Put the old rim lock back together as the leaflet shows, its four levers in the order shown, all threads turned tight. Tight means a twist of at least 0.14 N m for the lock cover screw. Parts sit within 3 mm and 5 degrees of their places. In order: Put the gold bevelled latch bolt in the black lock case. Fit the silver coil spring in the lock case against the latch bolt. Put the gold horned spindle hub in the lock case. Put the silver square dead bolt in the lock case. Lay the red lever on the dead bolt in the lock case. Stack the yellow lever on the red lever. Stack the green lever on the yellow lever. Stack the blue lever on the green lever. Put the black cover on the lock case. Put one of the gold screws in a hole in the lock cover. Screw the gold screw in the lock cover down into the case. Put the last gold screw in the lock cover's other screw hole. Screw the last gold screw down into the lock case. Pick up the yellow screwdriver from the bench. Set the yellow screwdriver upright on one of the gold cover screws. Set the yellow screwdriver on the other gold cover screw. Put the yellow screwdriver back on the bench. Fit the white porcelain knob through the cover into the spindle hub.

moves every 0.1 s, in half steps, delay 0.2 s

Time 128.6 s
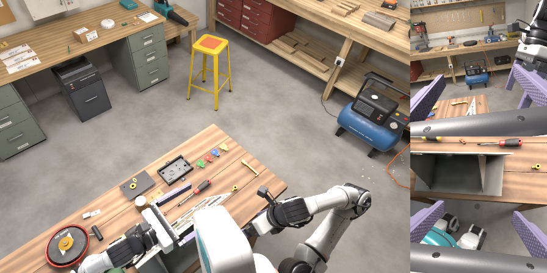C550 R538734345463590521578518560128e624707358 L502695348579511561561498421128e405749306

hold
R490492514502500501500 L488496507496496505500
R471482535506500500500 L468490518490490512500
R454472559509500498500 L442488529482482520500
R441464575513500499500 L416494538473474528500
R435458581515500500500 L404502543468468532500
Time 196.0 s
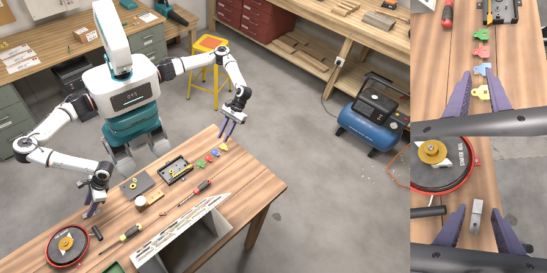C550 R371793387454586477456500590048e330714411 L525780480460583462431500572027e524719576

L502500501499502497500
L500500500
L500500500501500498500
R501510498499500502500
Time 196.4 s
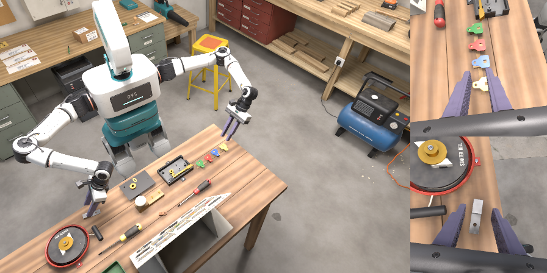C550 R371793387454586477456500590048e330714410 L527780481459583464435500576027e525719575

R503522499
R503530499
R503530499
R502530501
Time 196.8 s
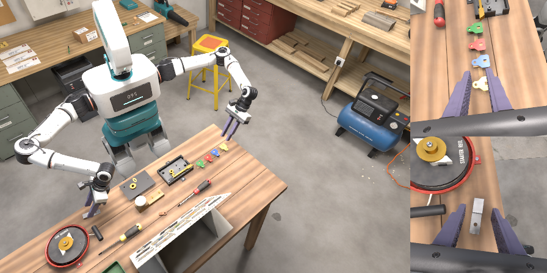C550 R371797386453585477456500590048e332716410 L527780481459584464435500576027e525719574

R500530500
R500522500
hold
hold
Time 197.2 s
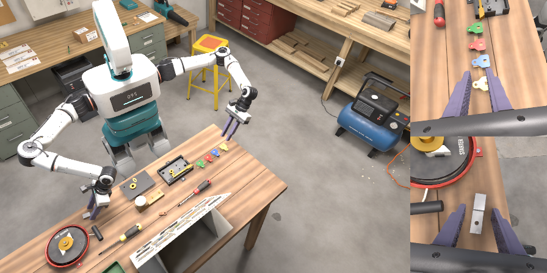C550 R372803386453585477456500590048e333718409 L527780481459584464435500576027e525719574

R500500500500500500463
hold
hold
hold
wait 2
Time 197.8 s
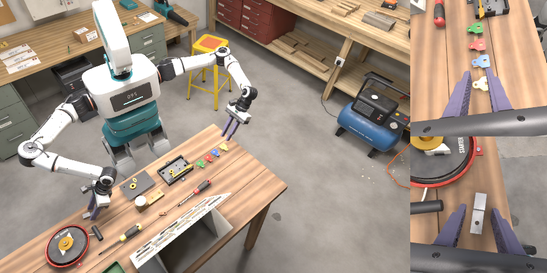C550 R372804386453585477456500590021e333718409 L527780481459584464435500576027e525719574

hold
hold
R503470504500498500500
R507442513500490500500
R521430532500468500500
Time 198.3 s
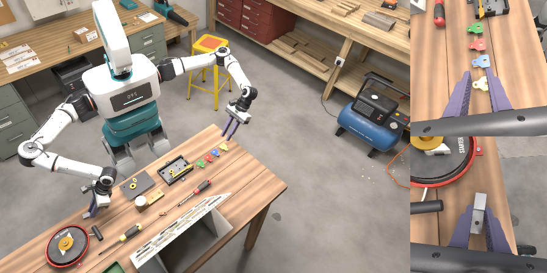C550 R372799387454585476454500589021e333718409 L527780481459584464435500576027e525719574

R537432553499446502500
R554446564499430502500e504464505
R569462566502422501500
R586474552502422501500
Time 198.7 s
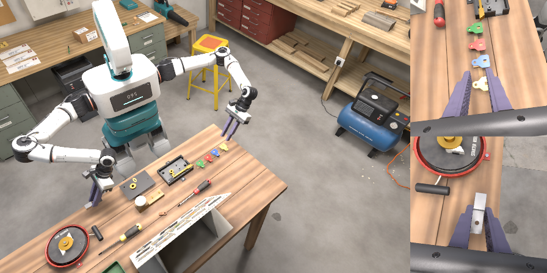C550 R379787397465585460426501567021e331711411 L527780481459584464435500576027e525719574

R601482536502424501500
R612486528502428501500e547478494
R613490528501430498500e547482498
R612492533501428498500e539490499
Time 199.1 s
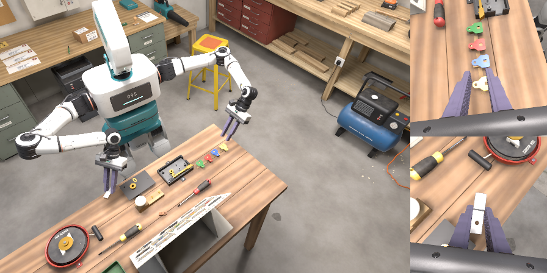C550 R403782407495585448400499509021e340706410 L527780481459584464435500576027e525719574

R609494542501426498500e532494500 L500500500
R605494549501422498500e522494501
R600494558501418498500
R589496566501416498500
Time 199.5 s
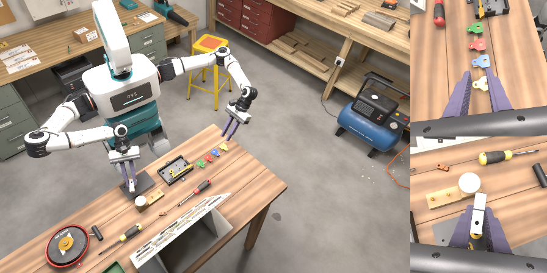C550 R424781415520585452408499461021e348704410 L527780481459584464435500576027e525719574

R575498571501414498500
R562500578501414498500e489504499
R549502584501416498500e491500500
R537506589500416500500
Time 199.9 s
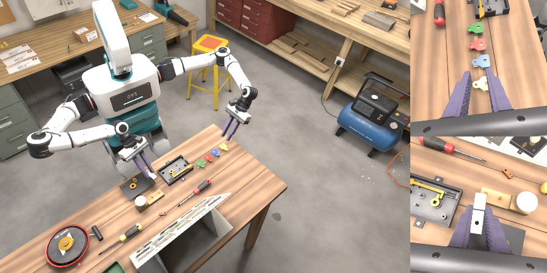C550 R441781431545585474450500413021e348705410 L527780481459584464435500576027e525719574

R533508589502414501500
R547512576503416499500
R566518559501420498500
R579530544500422500500
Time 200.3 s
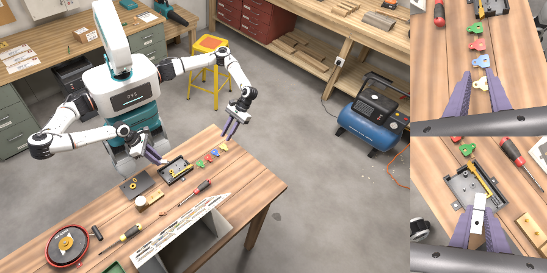C550 R451783451551586510519500402021e351707409 L527780481459584464435500576027e525719574

R582540534500424500500
R564554522501442498500
R538562510499466497500
R515542502497484496500
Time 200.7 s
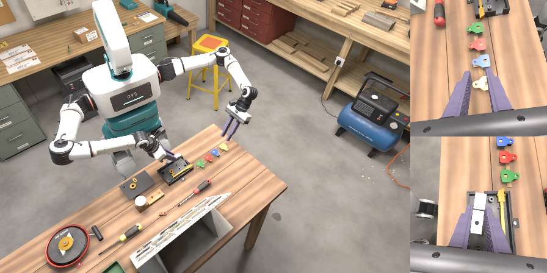C550 R467793457540585533562501422021e369718409 L527780481459584464435500576027e525719574

R503516499
hold
hold
hold
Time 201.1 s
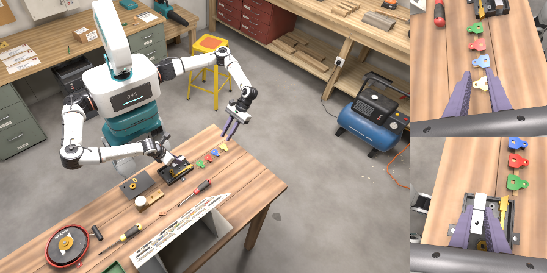C550 R468797458540585534566500425021e372723410 L527780481459584464435500576027e525719574

hold
R501500503502500501500
R502500505503500499500
R500504504503500499500
R499506502
R500506500
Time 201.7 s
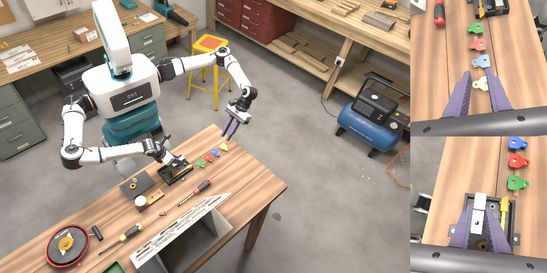C550 R468797458540585535566500425021e372723410 L527780481459584464435500576027e525719574

hold
hold
hold
R500502500e500496500
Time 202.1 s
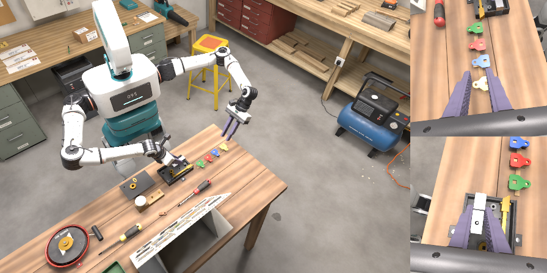C550 R468798458540585535566501425021e372724410 L527780481459584464435500576027e525719574

R500506500e502496501
hold
hold
hold
hold
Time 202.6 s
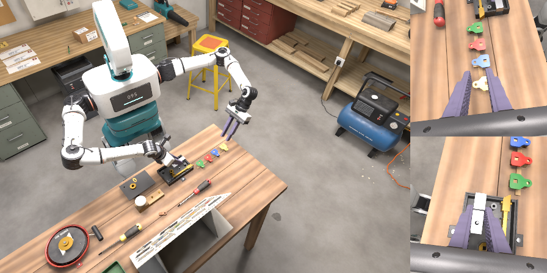C550 R468799458540585535566501425021e372723410 L527780481459584464435500576027e525720574

R500508500
R500516500
R500518500
R500516500
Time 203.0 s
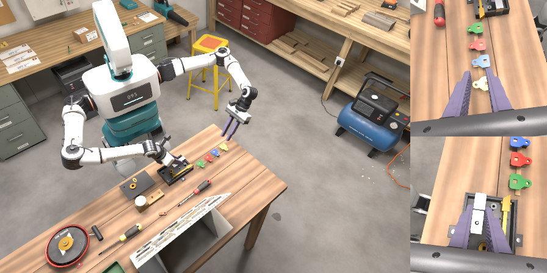C550 R468800458539585535566501425021e373724410 L527780481459584464435500576027e525720574

R500510500
hold
hold
R500504500500500500510
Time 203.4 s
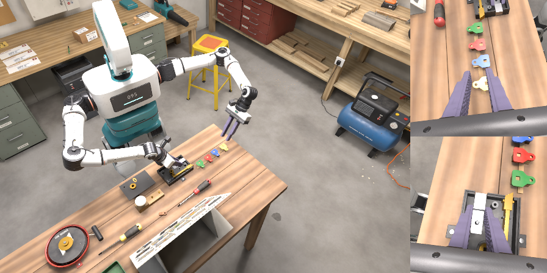C550 R468803458540585535566501425021e373726410 L527780481459584464435500576027e525720574

R500504500500500500503
hold
hold
hold
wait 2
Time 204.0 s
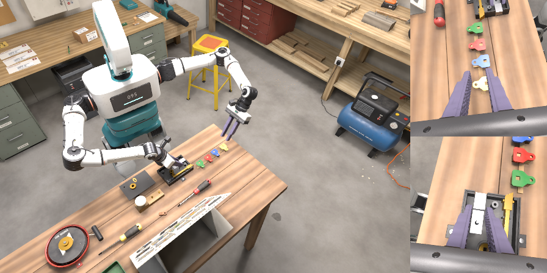C550 R468803458540585535566501425024e373726410 L527780481459584464435500576027e525720574

hold
R502470501
R508442502
R539434508501500498500
R575446514502500497540
R599462519502500497540
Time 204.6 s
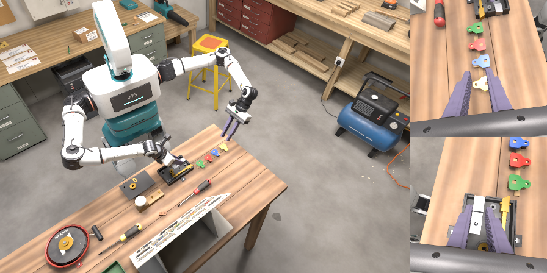C550 R471793459540584536566501425024e375722410 L527780481459584464435500576027e525720574

R608476519503500495540
R610488520503500495540
R607496518503500495523
R590510515503500495500
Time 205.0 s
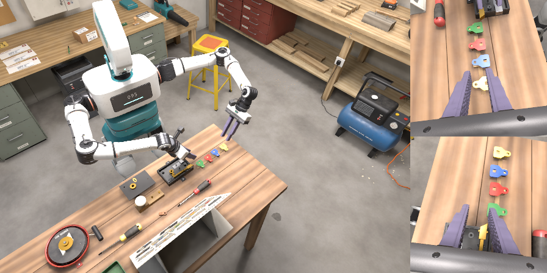C550 R491788463542583537566501425058e393724419 L527780481459584464435500576027e525720574

R567522512
R536518506
hold
hold
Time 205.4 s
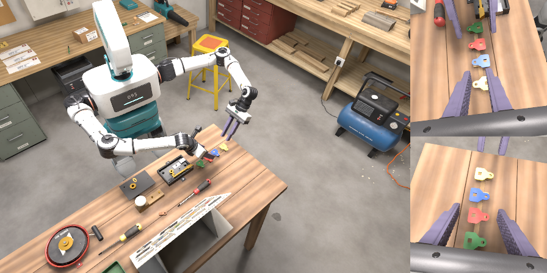C550 R508790466543581540567501425070e405729428 L527780481459584464435500576027e525720574

hold
R502514501
R502528501500502500500
R501534503e503506504
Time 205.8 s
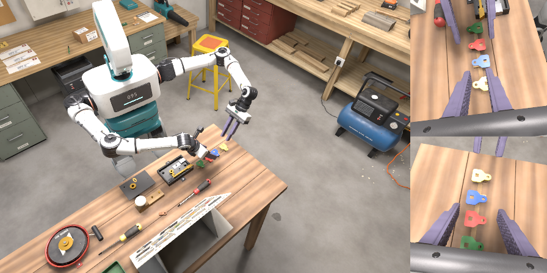C550 R509790466544581539566500425070e405729428 L527780481459584464435500576027e525720574

R499530502e501506503
R499530502e501516503
R500530500
R501516498
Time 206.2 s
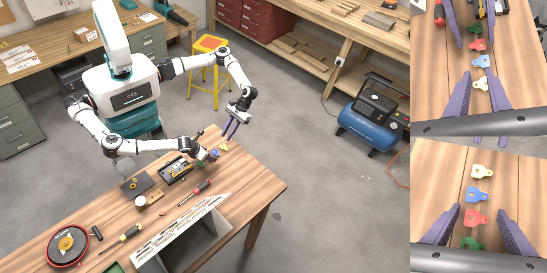C550 R509797467544581539566500425070e405732429 L527780481459584464435500576027e525718574

hold
R500500500
R500500500499500502467
hold
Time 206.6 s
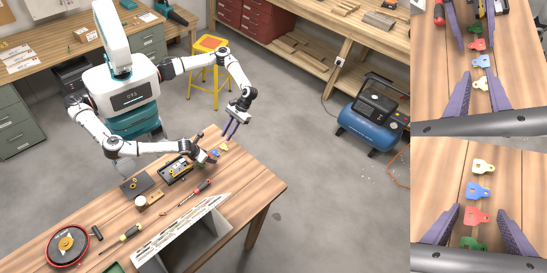C550 R509800466544581539566500425070e405733429 L527780481459584464435500576027e525719574

hold
hold
hold
hold
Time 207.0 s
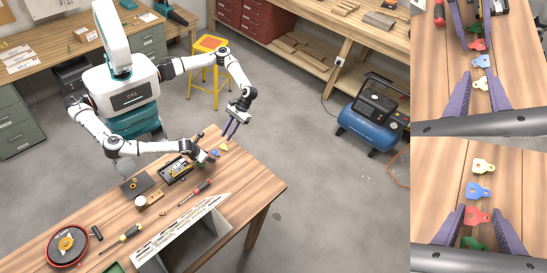C550 R509800466543582538566501425048e406733430 L527780481459584464435500576027e525719574

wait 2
R490476497
R474454493
R443456482
R415472476500500500500
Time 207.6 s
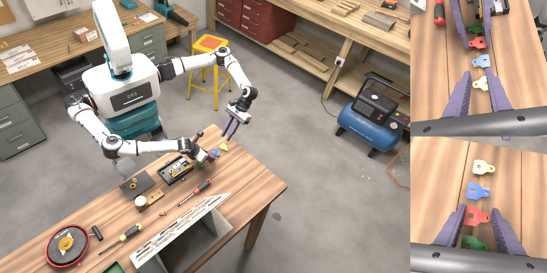C550 R505794465544582538565500424048e403730427 L527780481459584464435500576027e525719574

R400486470
R396496470
R396506470
R399514472
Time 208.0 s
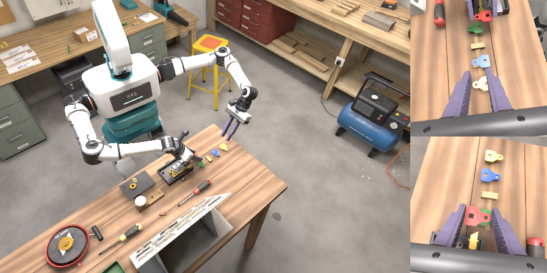C550 R486791460545581537565499424048e384725414 L527780481459584464435500576027e525719574

R419526478
R444536485e453510485
R471528491
hold
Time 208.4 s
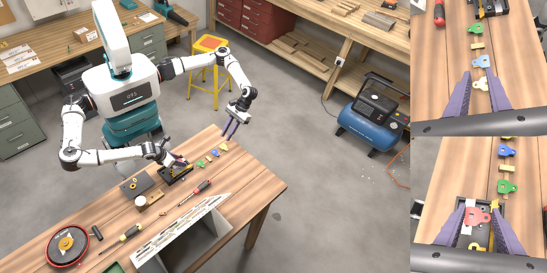C550 R469796455544581538565500424048e368726409 L527780481459584464435500576027e525719574

hold
hold
R502502501
R502506501499500502500
R500512500
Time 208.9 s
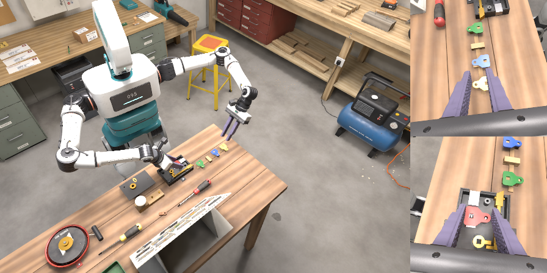C550 R468798454544582538565500424048e368726408 L527780481459584464435500576027e525719574

R500516500
R500518500
R500518500
R500512500
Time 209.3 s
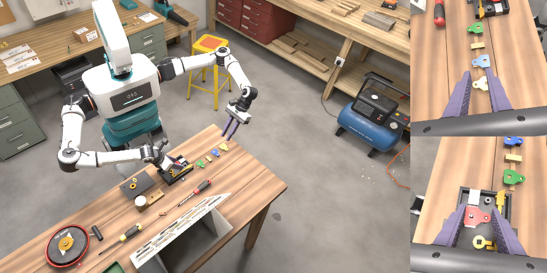C550 R468801454543582538565500424048e368728409 L527780481459584464435500576027e525719574

hold
hold
R500502500500500500510
R500502500500500500504
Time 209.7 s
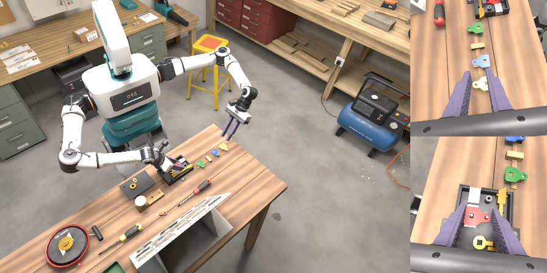C550 R468802454544582537565500424048e369728409 L527780481459584464435500576027e525719574

hold
hold
hold
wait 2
R500472500 L498514503500500500540
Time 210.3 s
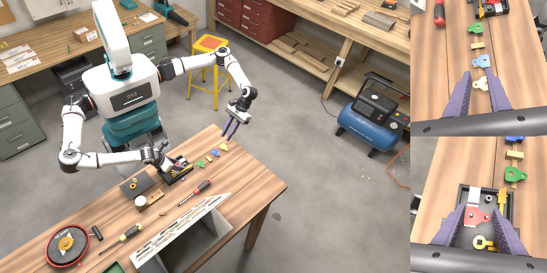C550 R468802454543582537565500424052e368728409 L527780481459584464435500576027e525719574

R497444494500504500500 L499532506500498500540
R486430472500522500500 L499548506500498500540
R475434445500542500500 L498552503500500500539
R467440427500554500500 L499534502
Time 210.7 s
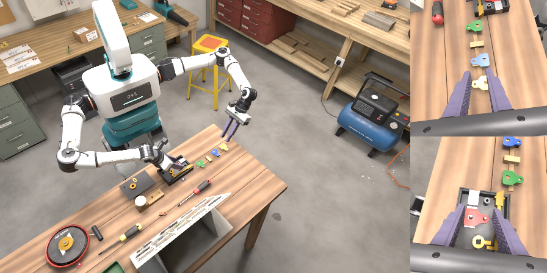C550 R467795453545582536563500422052e365723408 L527785482459584464434500575042e525720575

R462446420502560501500e430442502 L500512500
R461452417502562501500e434446507
R460456416500562500500
R458458415500564500500
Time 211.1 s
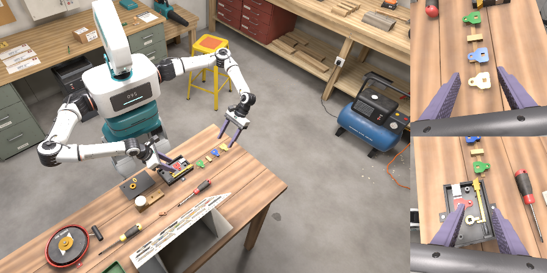C550 R460782437555582515526500403052e350710408 L527791482459584464434500575070e525721575

R458458415500564500500
R458460415500564500500
R455460416502562501500e477472512
R454460417500562500500
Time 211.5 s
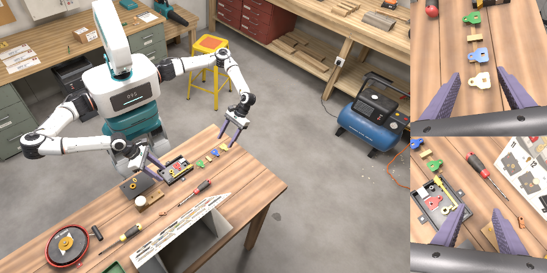C550 R451773418556582488479500402052e339705411 L526791482459584464434500575070e525721575

R455464420499560502500
R462470433499550502500
R472478452500538500500
R484488475500520500500
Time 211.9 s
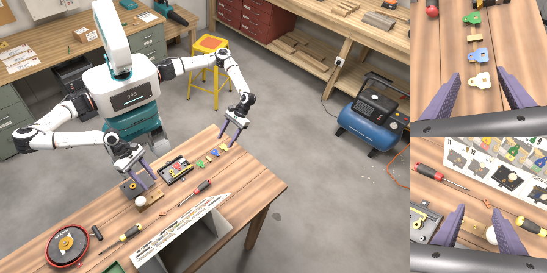C550 R441764401545582465438500421052e337700413 L526791482459584464434500575070e525721575

hold
hold
hold
hold
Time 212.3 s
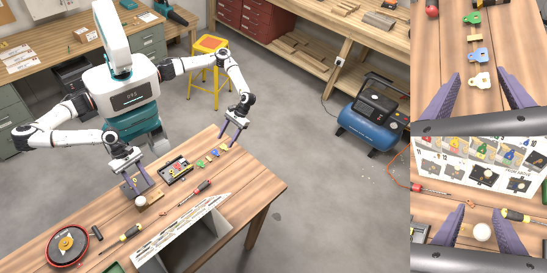C550 R438762396540582459429500430052e337699413 L527791482459584464434500575070e525721575

hold
R500500500 L498512495
L498526492501502503500
R500500500500502500500 L498532495
L499532497
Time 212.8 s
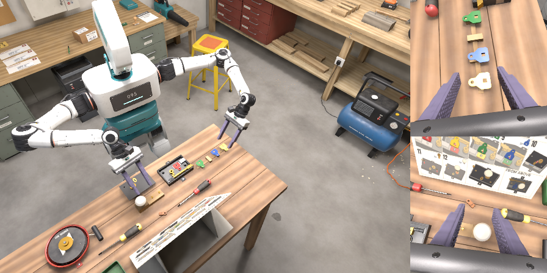C550 R438762396540582459429500430052e337699413 L526793481458584464435499576070e525722573

R500500500 L501530498
L500526500
L500516500
hold
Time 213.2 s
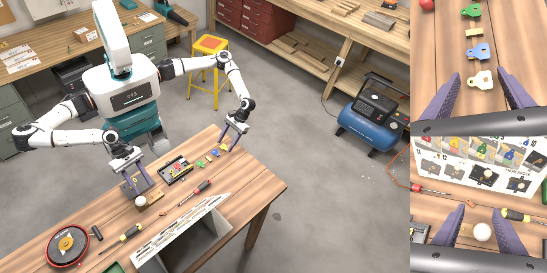C550 R438762396540582459428500430052e337699413 L526800481458583465435499576070e526723571

hold
L500500500500500500468
hold
hold
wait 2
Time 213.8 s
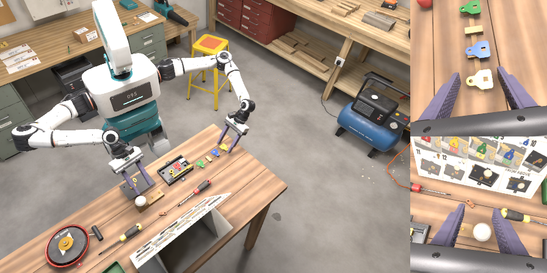C550 R438762396540582459428500430052e337699413 L526801481458583465435499576060e526724571

hold
hold
hold
L488476493
L471456486
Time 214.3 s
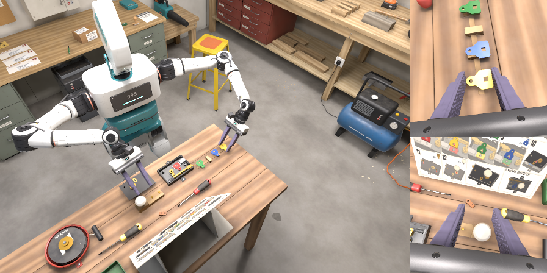C550 R438762396540582459428500430052e337699413 L526801481458583465435499576048e526724571

L444458473e498484503
L418474462e501482489
L405486452
L403492453
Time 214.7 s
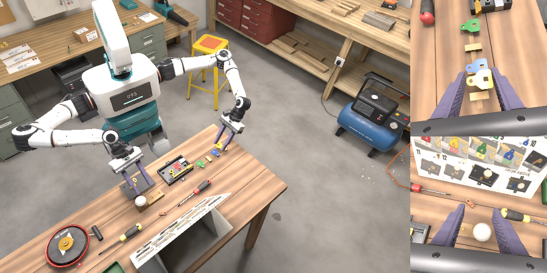C550 R438762396540582459428500430052e337699413 L515793476458584465435499576048e526721571

L403496453497500501500
L403498453
L403502453e504480443
L403504453
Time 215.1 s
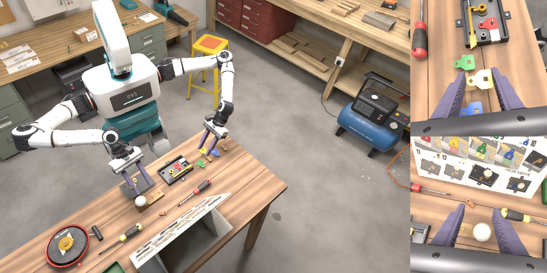C550 R438762396540582459428500430052e337699413 L491792464458583464435500576048e527719562

L404506454
L406512455
L422524464
L444530473498498499500
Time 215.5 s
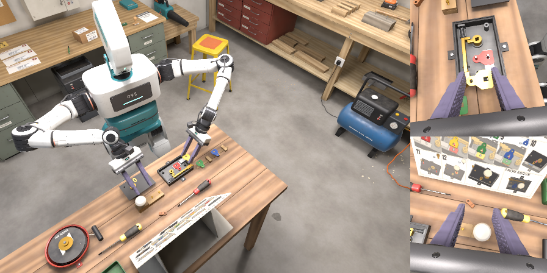C550 R438762396540582459428500430052e337699413 L472794455458584464435500576048e527714546

L471520486
hold
hold
hold
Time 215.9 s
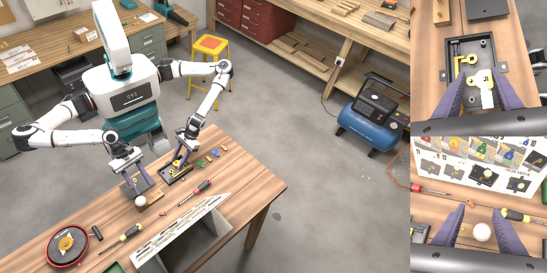C550 R438762396540582459428500430052e337699413 L464798451459583463434501575048e525714538

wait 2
L500502496
L499504493501500498500
L498508495
L501512498
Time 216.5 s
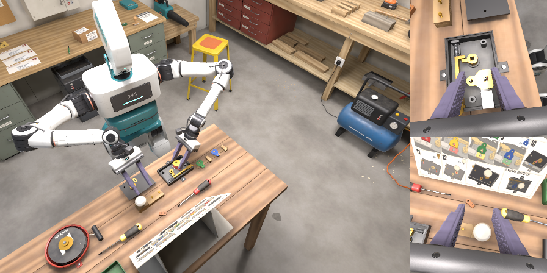C550 R438762396540582459428500430052e337699413 L465798451459584463434500575048e525714537

L500516500e498500492
L500516500
hold
hold
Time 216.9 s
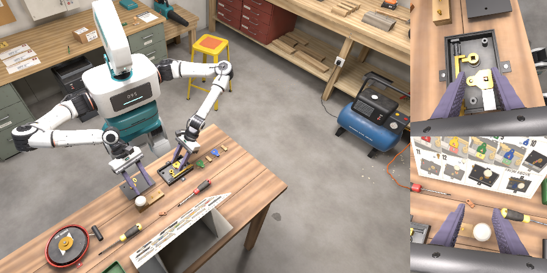C550 R438762396540582459428500430052e337699413 L464801450459584464434501575048e525715535

L500502500500500500510
L500502500500500500503
hold
hold
hold
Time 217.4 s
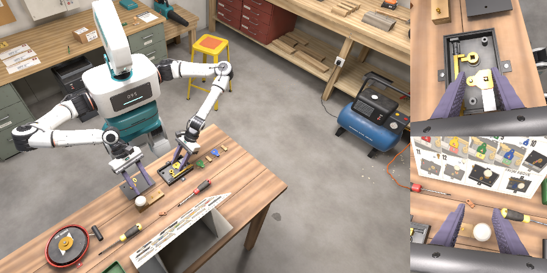C550 R438762396540582459428500430052e337699413 L464802450459584464434501575054e525715535

hold
L500500500
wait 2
L501476498
L506454501
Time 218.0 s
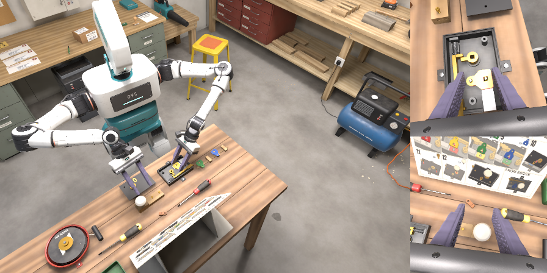C550 R438762396540582459428500430052e337699413 L464802450459584464434501575051e525715535

L528446504
L551448508502500501519
L573460508
L584476510500502500500
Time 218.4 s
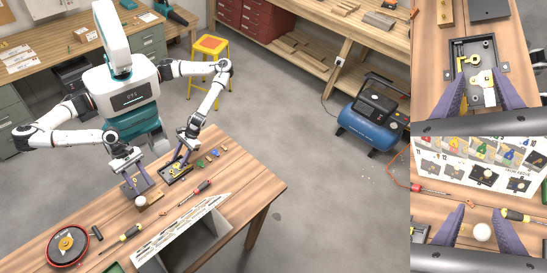C550 R438762396540582459428500430052e337699413 L469793451459584464434501575051e526712542

L585490511
L583498512e503506531
L566510509e502508517
L544520506
